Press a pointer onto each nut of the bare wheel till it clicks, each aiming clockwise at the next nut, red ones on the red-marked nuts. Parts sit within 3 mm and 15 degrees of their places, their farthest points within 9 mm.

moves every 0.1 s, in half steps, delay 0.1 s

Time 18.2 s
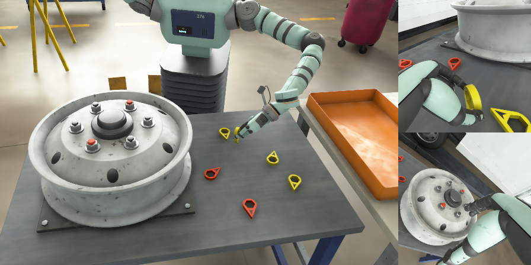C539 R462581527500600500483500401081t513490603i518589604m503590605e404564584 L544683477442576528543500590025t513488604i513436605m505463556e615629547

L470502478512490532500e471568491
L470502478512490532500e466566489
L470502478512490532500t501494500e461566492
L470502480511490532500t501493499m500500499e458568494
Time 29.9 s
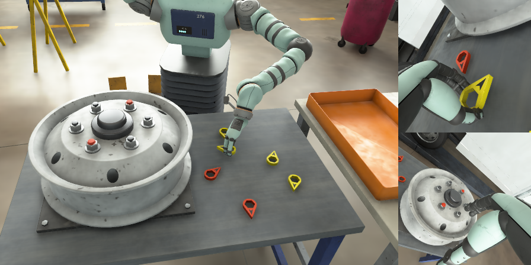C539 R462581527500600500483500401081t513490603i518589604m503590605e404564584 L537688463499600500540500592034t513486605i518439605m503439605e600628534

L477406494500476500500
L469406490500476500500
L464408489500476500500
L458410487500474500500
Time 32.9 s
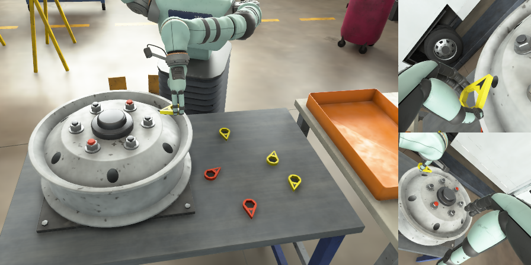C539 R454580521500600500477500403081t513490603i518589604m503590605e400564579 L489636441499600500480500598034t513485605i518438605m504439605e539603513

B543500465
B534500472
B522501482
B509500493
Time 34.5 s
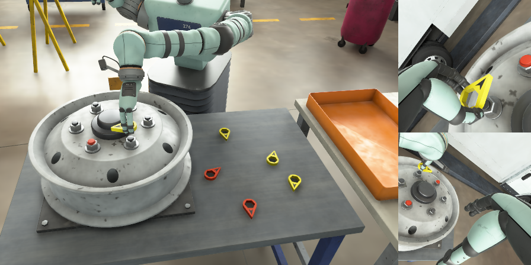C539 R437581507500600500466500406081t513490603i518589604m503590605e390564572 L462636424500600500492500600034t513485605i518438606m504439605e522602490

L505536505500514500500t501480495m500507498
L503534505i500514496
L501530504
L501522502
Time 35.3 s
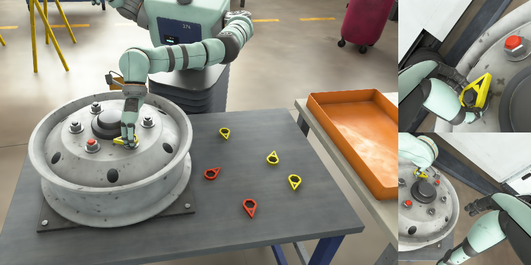C539 R437581506500600500466500406081t513490603i518589604m503590605e390564572 L462648424500600500501500600033t513484604i518439605m503440605e527608487

L503498505t501476494i499517496m501508498
L503506505500502502500t502471491i499521494m501510497
L503514505t502470490i499522493m501511497
L503520505
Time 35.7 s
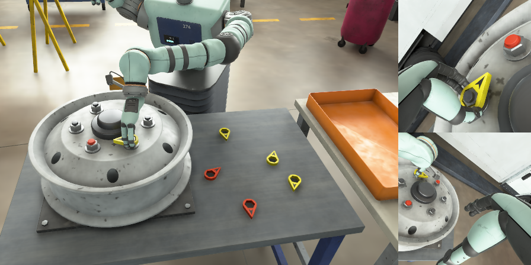C539 R437581506500600500466500406081t513490603i518589604m503590605e390564572 L462648424500600500501500600032t514484604i518438605m503439605e528609487

L501520504i498523493
L501524504
L501528504t502470490i498522494m500511497
L501530502
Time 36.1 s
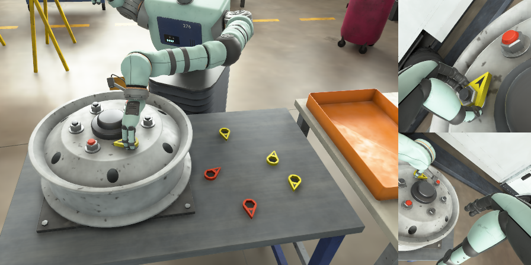C539 R437580507500600500466500406081t513490603i518589604m503590605e390564572 L463650424499600499501501600031t514482604i519438605m504439605e528610487

L501528502
L501516502
L501506502
L501498502
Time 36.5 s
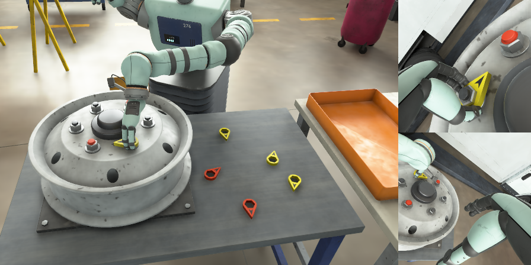C539 R437581507500600500466500406081t513490603i518589604m503590605e390564572 L462651424499600498501502600031t514482604i520438605m503439604e528610487

L501492502
hold
L503494505
hold
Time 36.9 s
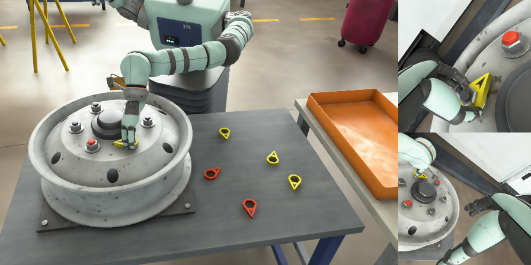C539 R437581506500600500466500406081t513490603i518589604m503590605e390564572 L462650424499600500501500600031t513483604i519439606m503440605e528610487

hold
L503496505t501478494i498515496m501508498
L501498504500500498500t500493499i499505499m500502499
Lt500501500i500499500m500499500
Lt500501500m500499500
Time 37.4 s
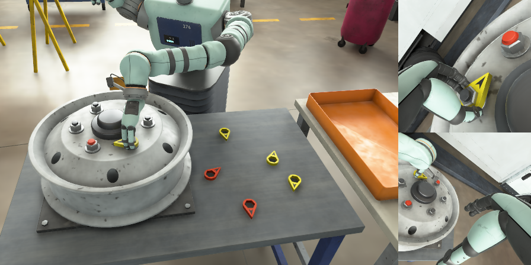C539 R437581506500600500466500406081t513490603i518589604m503590605e390564572 L462650424500600500501500600033t514484604i519438606m503439605e528610487

Lt500502500i501499500m500499500
Lt500502500i500499500m500498500
Lt500506500i500495500m500494500
Lt500510500i499489500m500489500
L503492503t499508500i499492500m500492500
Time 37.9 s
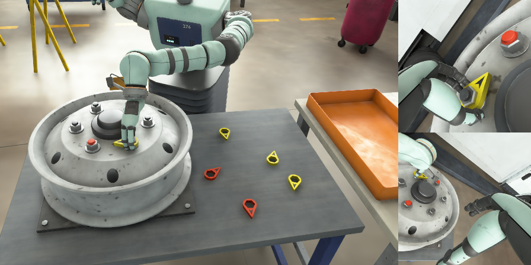C539 R437581506500600500466500406081t513490603i518589604m503590605e390564572 L462650424500600500501500600043t514489605i519432606m503433606e527610487

L503476503t499504500i499497500
L510458502502498500500
L528440505502494500500
L550436506500490500500
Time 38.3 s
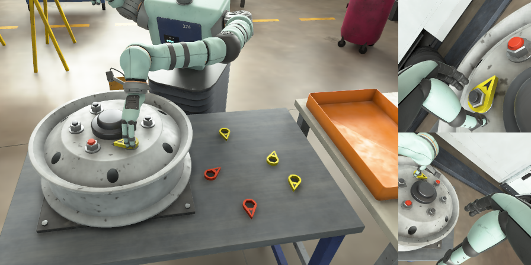C539 R437581506500600500466500406081t513490603i518589604m503590605e390564572 L464644424500600501500499600055t513495605i518427606m503427606e528608487

L579454508500488500500e565470496
L601480509500486500500
L611502512500484500500
L611518512500484498500
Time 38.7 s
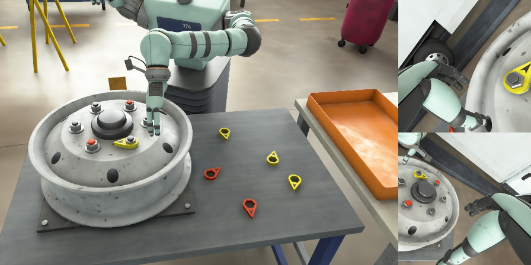C539 R437581507500600500466500406081t513490603i518589604m503590605e390564572 L481636426500600500490500600055t513495605i518427606m503427606e542601486

L607528509502484499500
L607532511502484499500
L606536513500486500500
L605538510500486500500
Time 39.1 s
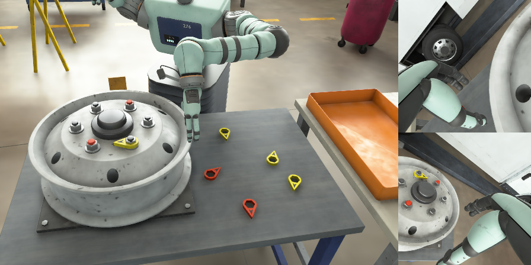C539 R437581506500600500466500406081t513490603i518589604m503590605e390564572 L505643428500600500479500598055t513495605i518427606m503427606e563602488

L603540510502484499500
L600542511502484499500
L598542511500484500500
L598542511500484500500
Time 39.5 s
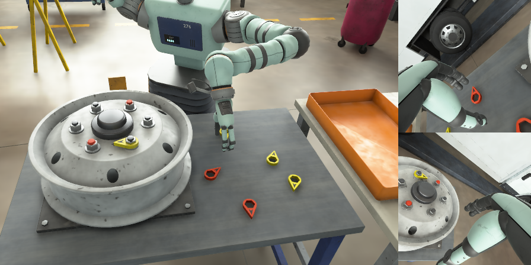C539 R437581506500600500466500406081t513490603i518589604m503590605e390564572 L527653429500600500468500595055t513495605i518427606m503427606e580605494

L598544511500486498500
L598546511500486498500
L596546510500484500500
L596546510500484500500
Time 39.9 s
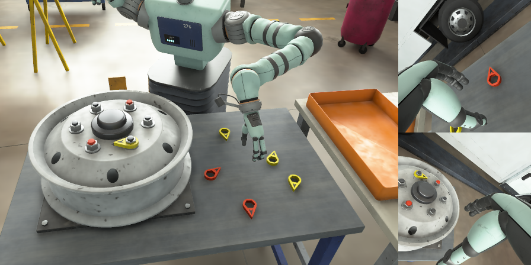C539 R437581506500600500466500406081t513490603i518589604m503590605e390564572 L546662431500600500459500591055t513495605i518427606m503427606e593607502

L596548510500486498500
L595548510500486498500
L595550510500484500500
L590550511500484500500e517502521
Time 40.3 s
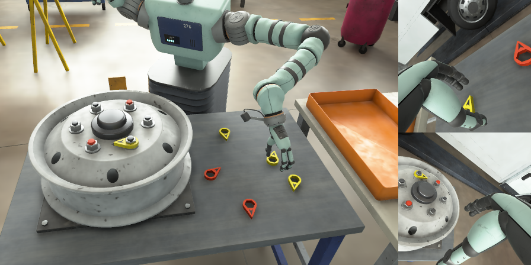C539 R437581506500600500466500406081t513490603i518589604m503590605e390564572 L568673433500600500449500586055t513495605i518427606m503427606e602608510

L578546509500484500500e511502513
L562538507500486500500
L542528506500488498500
L521518505500492498500
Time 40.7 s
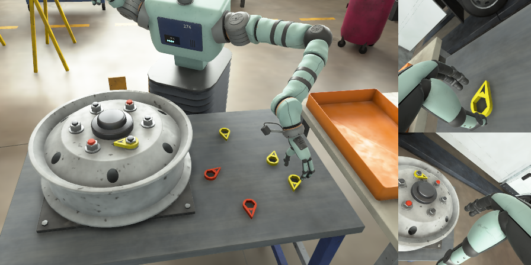C539 R437581506500600500466500406081t513490603i518589604m503590605e390564572 L587685434499600501438499579055t513495605i518427606m503427606e605609513

L507506504498496500500
hold
hold
L498496501
hold
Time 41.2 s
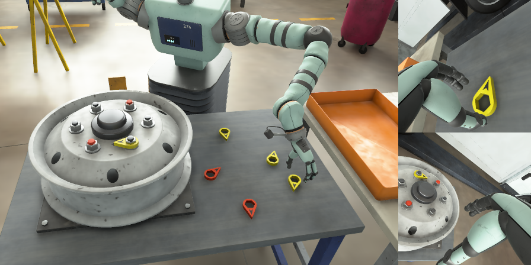C539 R437581506500600500466500406081t513490603i518589604m503590605e390564572 L588687435500600500436500577055t513495605i518427606m503427606e605610513

hold
L496494501
hold
L496496501
hold
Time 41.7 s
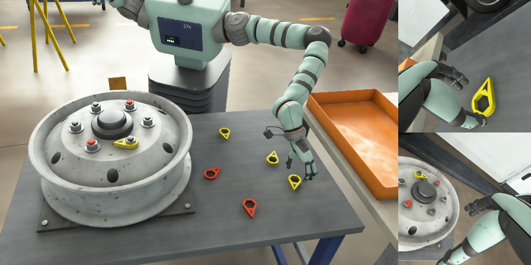C539 R437581506500600500466500406081t513490603i518589604m503590605e390564572 L588687434500600500436500577055t513495605i518427606m503427606e605610513

L500496502
L500498502t500498500i499499500m500502500
L500510502t500495500i499502500m500505500
L500524502
L500528502t500496500m500505500
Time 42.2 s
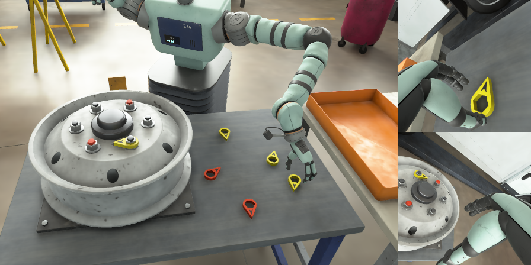C539 R437581506500600500466500406081t513490603i518589604m503590605e390564572 L588688434500600500436500577052t513493605i518427606m503429606e605611512

L500526502t500496500i500502500m500505500
L500516502t500496500m500506500
L499504504t500496500i500502500m500506500
L499498504t500496500i500503500m500506500
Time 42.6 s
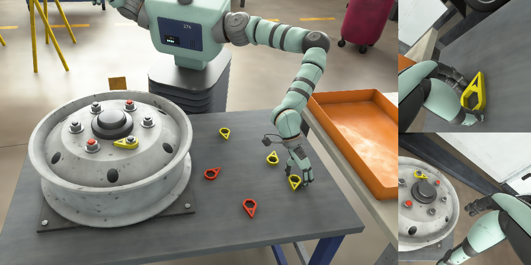C539 R437581506500600500466500406081t513490603i518589604m503590605e390564572 L588695434500600500436500577043t513488605i517430606m503435606e604614511

Lt500496500m500506500
Lt500501500i500504500m500501500
Li500505499
Li500506499
